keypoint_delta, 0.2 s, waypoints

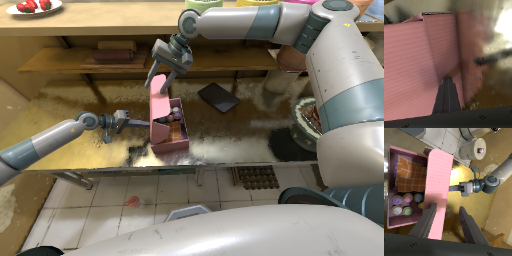R -150 372 467, -58 81 -10, -80 -59 -15, 54. L -235 594 446, 68 62 39, -63 76 -12, 0. Base. Head -12 54. Camera 661, 0 81 58, 100 0 0

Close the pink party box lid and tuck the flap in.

R532524506503502500496496499 L500499500497505498502498499 B500500500
